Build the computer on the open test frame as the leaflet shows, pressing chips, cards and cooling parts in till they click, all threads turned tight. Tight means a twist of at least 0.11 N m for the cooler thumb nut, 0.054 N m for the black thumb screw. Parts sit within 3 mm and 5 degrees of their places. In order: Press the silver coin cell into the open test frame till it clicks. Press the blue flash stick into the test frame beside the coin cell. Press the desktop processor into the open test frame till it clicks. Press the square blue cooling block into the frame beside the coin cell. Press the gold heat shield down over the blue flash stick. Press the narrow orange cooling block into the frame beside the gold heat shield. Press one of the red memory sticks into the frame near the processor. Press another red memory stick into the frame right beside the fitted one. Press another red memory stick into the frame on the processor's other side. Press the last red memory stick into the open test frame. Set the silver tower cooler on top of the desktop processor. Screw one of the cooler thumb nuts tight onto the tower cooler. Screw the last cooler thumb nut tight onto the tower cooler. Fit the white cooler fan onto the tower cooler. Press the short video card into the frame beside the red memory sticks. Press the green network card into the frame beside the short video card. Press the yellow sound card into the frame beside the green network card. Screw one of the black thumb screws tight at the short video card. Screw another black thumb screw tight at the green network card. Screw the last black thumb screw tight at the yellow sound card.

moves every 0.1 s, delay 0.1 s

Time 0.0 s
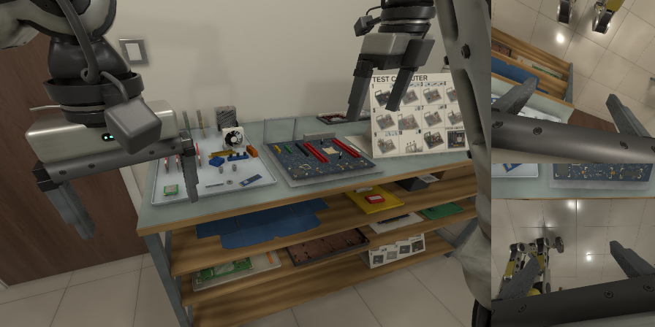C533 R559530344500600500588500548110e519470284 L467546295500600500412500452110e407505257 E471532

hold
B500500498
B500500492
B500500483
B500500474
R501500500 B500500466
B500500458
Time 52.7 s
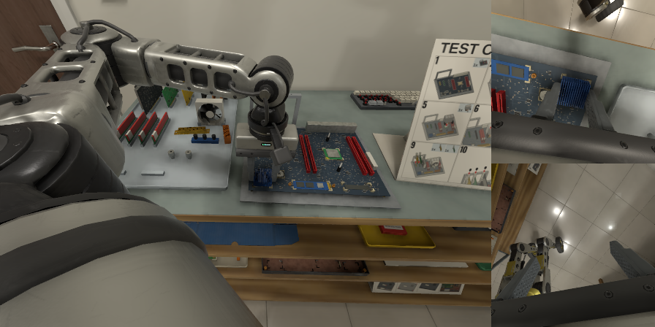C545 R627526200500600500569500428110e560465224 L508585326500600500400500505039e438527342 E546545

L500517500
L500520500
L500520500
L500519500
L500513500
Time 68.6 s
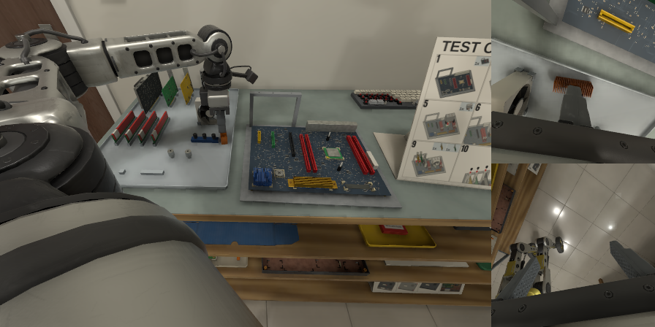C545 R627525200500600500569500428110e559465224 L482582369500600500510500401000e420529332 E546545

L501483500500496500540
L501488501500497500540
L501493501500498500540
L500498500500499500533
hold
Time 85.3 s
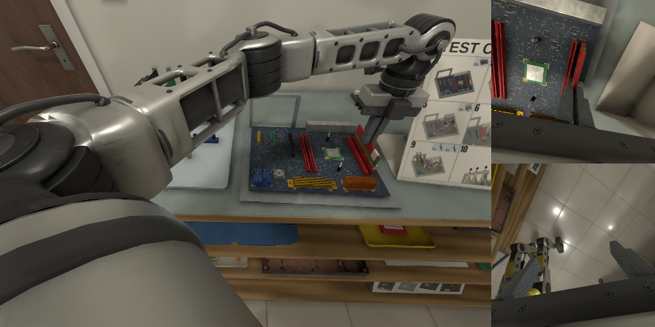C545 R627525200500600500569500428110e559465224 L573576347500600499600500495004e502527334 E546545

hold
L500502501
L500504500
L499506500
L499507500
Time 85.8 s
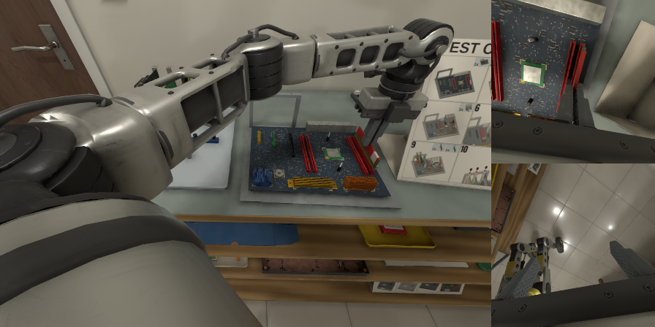C545 R627525200500600500569500428110e559465224 L573577346500600500600500494004e502528334 E546545

L500508500
L500509500
L500510500
L500510500
L500510500
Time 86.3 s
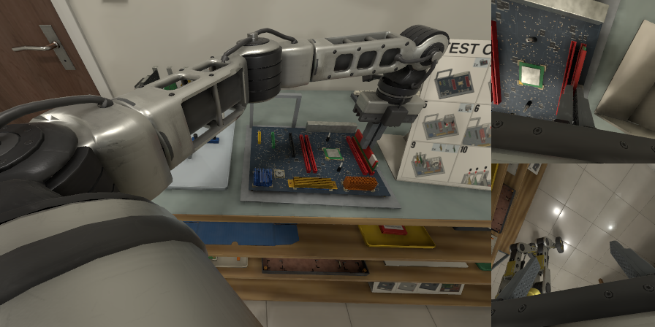C545 R627525200500600500569500428110e560465224 L573579347501600500600499495004e502529334 E546545

hold
hold
L500513500
L500515500
L500517500
L500520500
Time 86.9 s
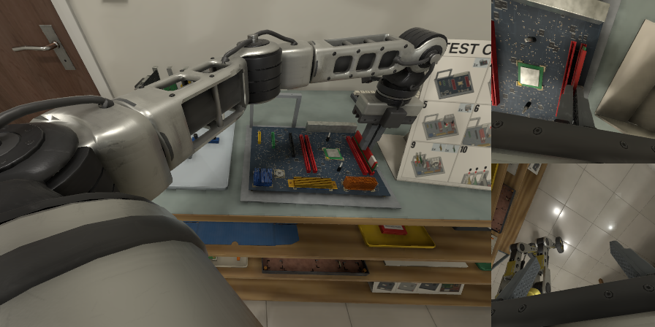C545 R627525200500600500569500428110e560465224 L573580347501600500600499495004e502529334 E546545

L500520500500500501500
L500519500
L500514500
L500507500
L500502500500500502500
L500498500500500502500
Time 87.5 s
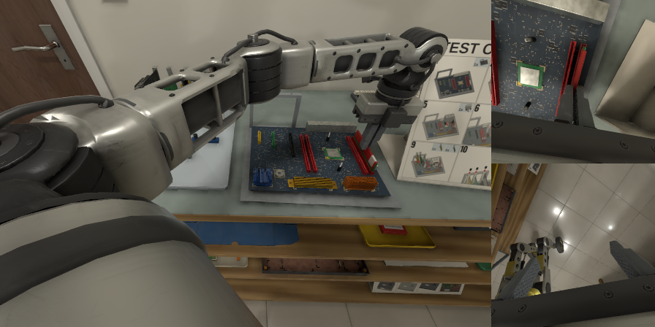C545 R627525200500600500569500428110e560465224 L573580347500600500600500495004e502529334 E546545

hold
L500497500
hold
hold
L500497500500500500510
hold
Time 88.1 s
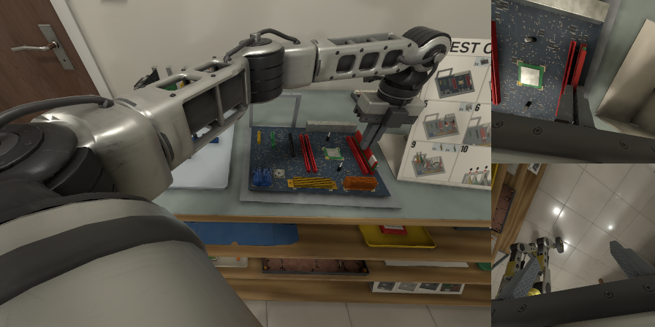C546 R627525200500600500569500428110e559465224 L573580346499600500600501495005e503529333 E546545

hold
hold
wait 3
L499497500
L497492501
L489488503
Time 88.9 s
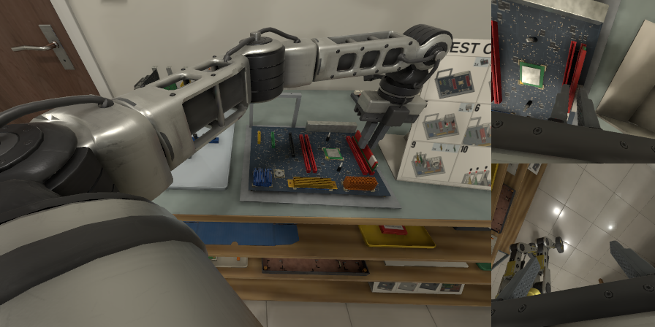C545 R627525200500600500569500428110e559465224 L573578347499600500600501495014e503528333 E546545

L477488505
L463492508
L453496510500500500505e452498521
L447499510e448499519
L446500510e446499514
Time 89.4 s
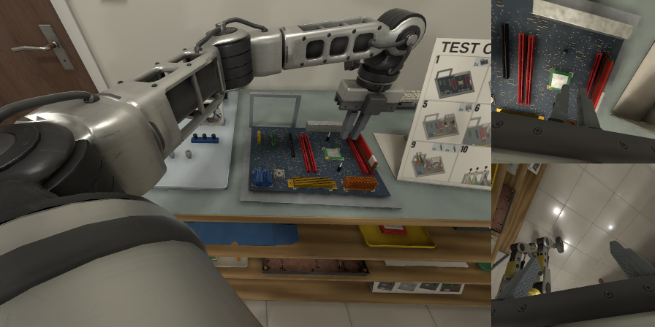C545 R627525200500600500569500428110e559465224 L559574350499600501600501495016e488526341 E546545

L446501511
L446500511
L446499511
L446501511499499500500
L446501511
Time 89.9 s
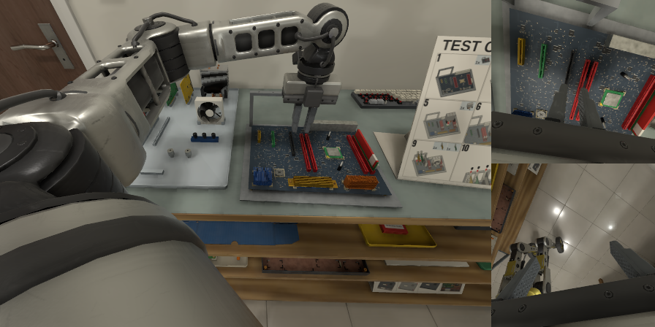C545 R627524200500600500569500428110e559465224 L530573355499600501600501495019e459526345 E546545

L446500511
L446500511
L446500511
L446500511
L446500511
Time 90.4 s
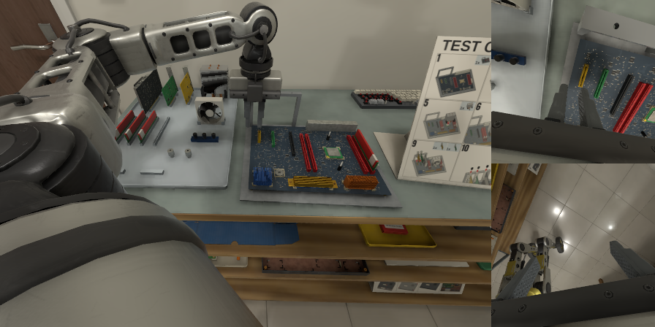C545 R627525200500600500569500428110e559465224 L501573361500600500600500496019e433527340 E546545

L446500511e462497477
L446500511500499500500
L446500511
L446501511
L447500512
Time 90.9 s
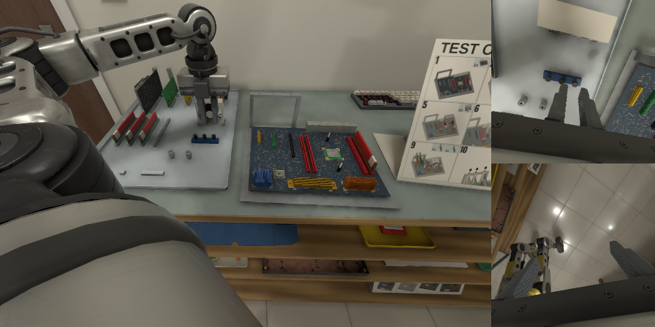C545 R627526200500600500569500428110e560465224 L475574367500600500600500496019e413528327 E546545

L446500512
L446500511
L447500511e483502481
L449500511
L452500510
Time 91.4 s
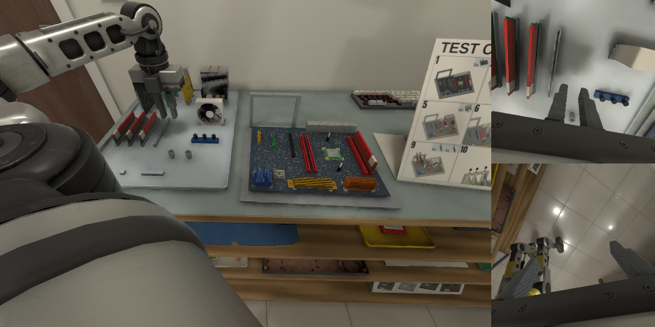C545 R627526200500600500569500428110e559465224 L444574373500600500600500496019e402527315 E546545

L463500507500499500500
L476500504
L489500502
hold
hold
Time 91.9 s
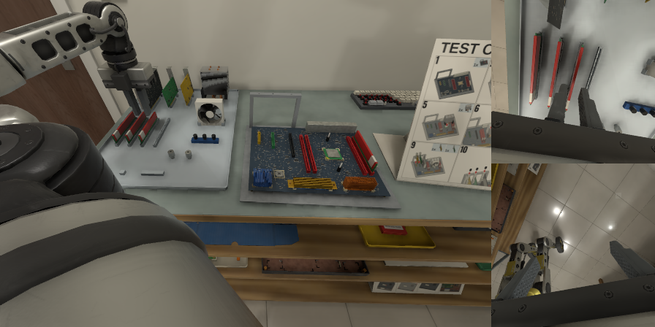C545 R627526200500600500569500428110e559465224 L427574377500600500600500497019e399527311 E546545

hold
hold
L500505500
L500511500
L500518500
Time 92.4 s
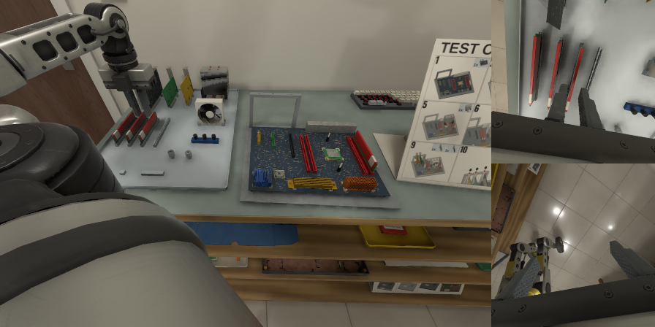C545 R627526200500600500569500428110e559465224 L427575377500600500600500497019e399527311 E546545

L500521500
L500517500
L500510500
hold
L500501500
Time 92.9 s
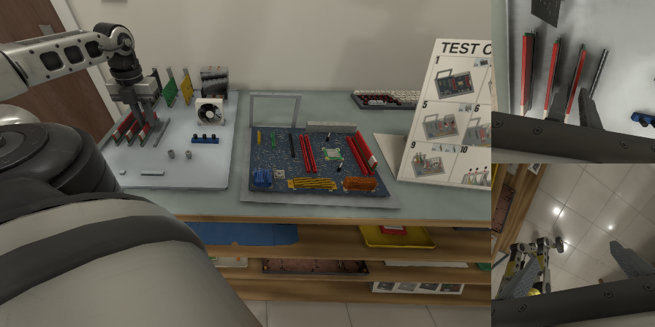C545 R627526200500600500569500428110e559465224 L427583377500600500600500497019e399527310 E546545

L500500500500500500481
hold
hold
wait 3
L501495500
L502490500
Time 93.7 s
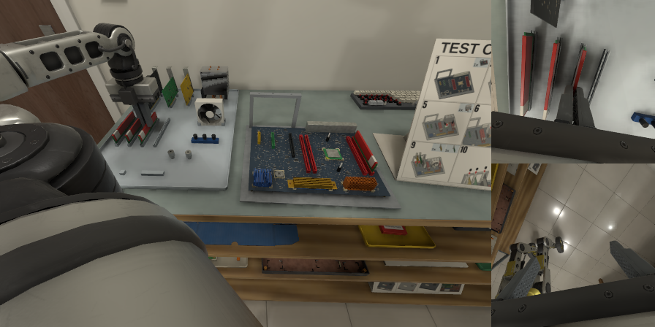C545 R627526200500600500569500428110e559465224 L427583377500600500600500497004e399527310 E546545

L510482498e501503503
L521477496e503504505
L533474493
L543474491
L548474490500501500500
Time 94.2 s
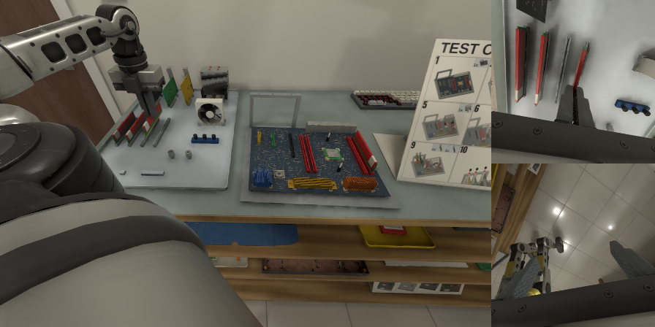C545 R627526200500600500569500428110e559465224 L435574375500600500600500497004e400528312 E546545

L549474490
L550476489
L551479489
L553482489
L553485490
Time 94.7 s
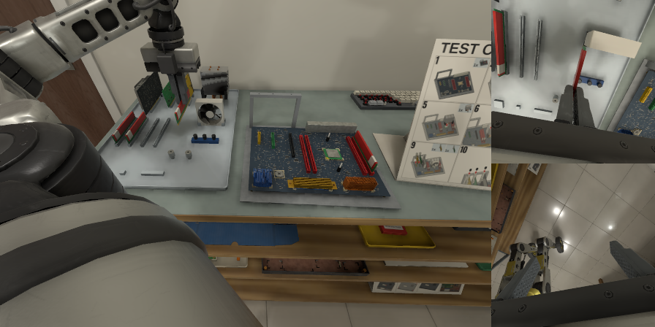C545 R627526200500600500569500428110e559465224 L461561369500600500600500496004e409527324 E546545

L554487489
L554488489
L554489489
L554492489500501500500e542492520
L554497488
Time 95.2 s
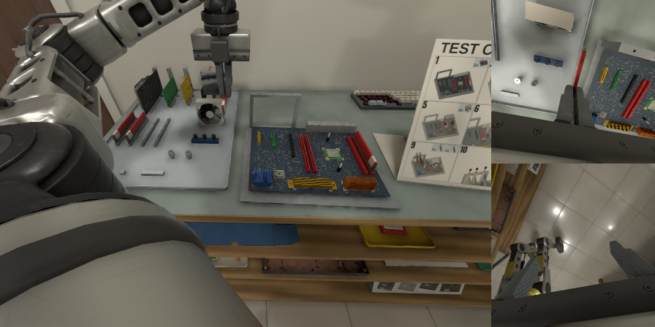C545 R627526200500600500569500428110e559465224 L490553364500600500600500496004e428526337 E546545

L554502489
L554508489
L554512489
L554514489
L554514489
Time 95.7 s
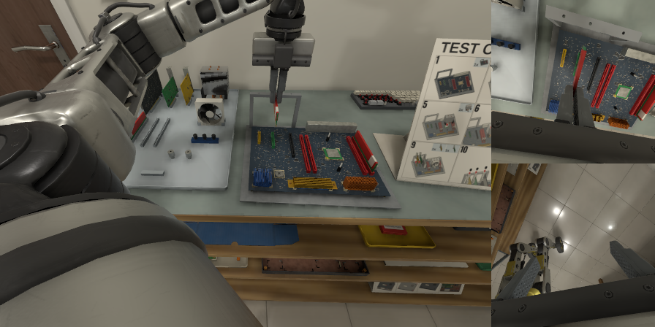C545 R627526200500600500569500428110e559465224 L519555357499600500600501496004e452523345 E546545

L554513489
L554513489500501499500
L553513489
L553513489
L551514489
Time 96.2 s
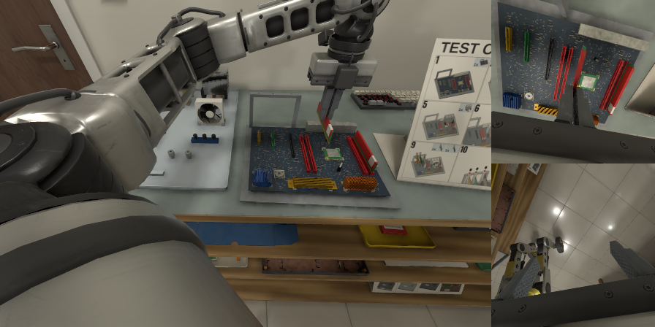C545 R627526200500600500569500428110e559465224 L547562351500600499600500495004e478525344 E546545

L547516490
L535520493
L522523496
L510520499
L503515500
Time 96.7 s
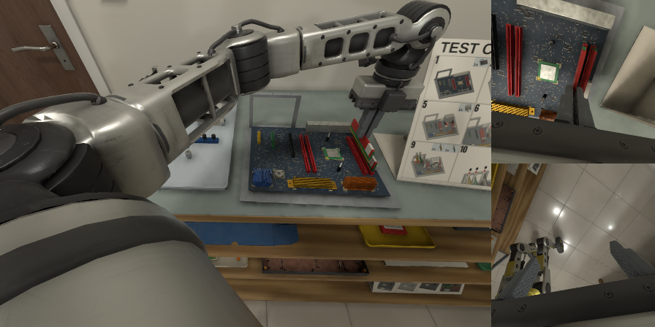C545 R627526200500600500569500428110e559465224 L568572347500600500600500495004e498527336 E546545

L500507501
hold
hold
hold
L500501500
L500503499
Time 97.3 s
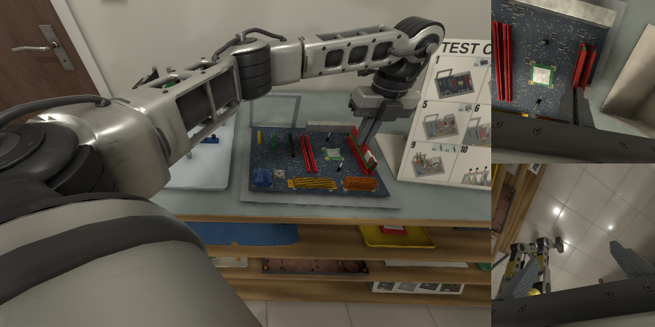C545 R627526200500600500569500428110e559465224 L569576347500600500600500495004e498529336 E546545

L499507499
L499508500
L500509501
L500510500
L500510500
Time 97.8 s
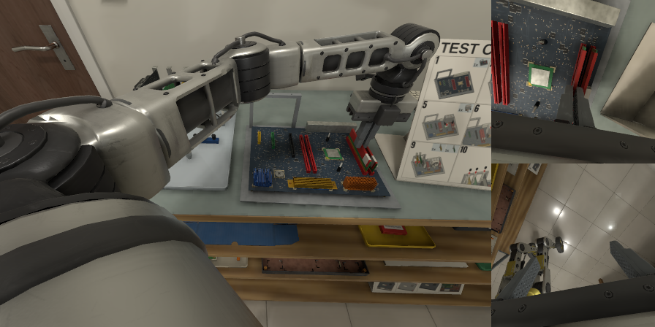C545 R627526200500600500569500428110e560465224 L569578347501600500600499495004e498530336 E546545

L500511500
hold
hold
L499514500
L499517500
L500520500
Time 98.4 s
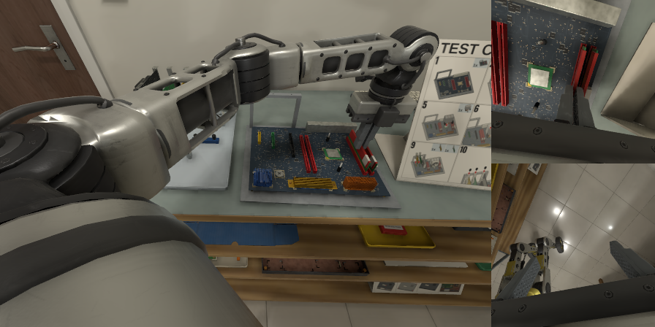C545 R627526200500600500569500428110e560465224 L570580347501600500600499495004e498531337 E546545

L500520500
hold
L499519500
L499514500
L499507500
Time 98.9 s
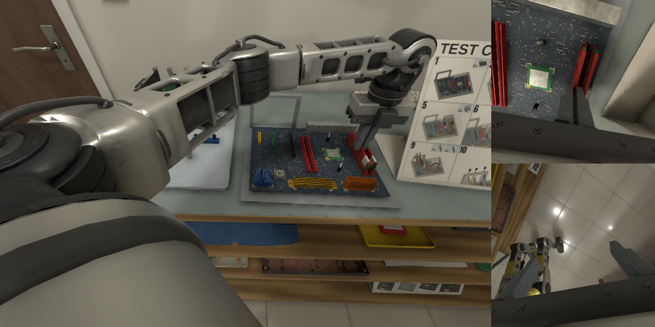C545 R627526200500600501569500428110e560465225 L570580347501600500600499495004e498531337 E546545

L499502500499500499500
L498498500499500497500
hold
L499497500
L499497500500500500500
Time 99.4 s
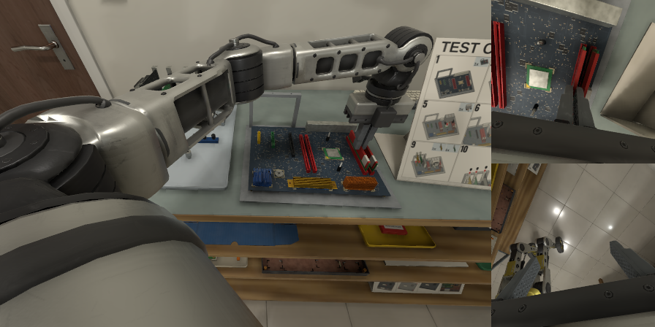C546 R627525200500600500569500428110e559465224 L569580347504600500600496495004e495531337 E546545

hold
hold
L499497500500500500510
L499497500500500500505
hold
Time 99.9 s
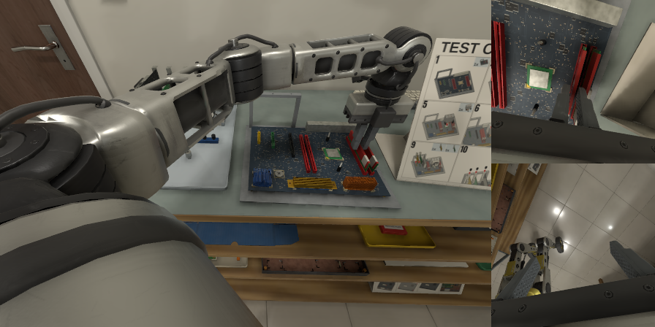C545 R627525200500600500569500428110e559465224 L569579347504600500600496495014e495531338 E546545

hold
hold
hold
L500496500
L500492500
hold
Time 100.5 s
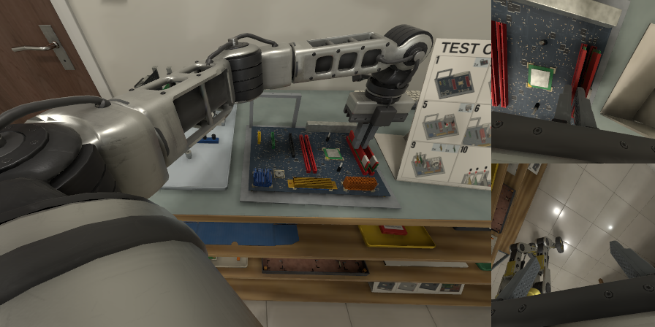C545 R627526200500600500569500428110e559465224 L569578347504600500600496495007e495531338 E546545

L501498500500500501522
L505500500500500503500
L508500499500500504500
L506500499
L502501500500500501500
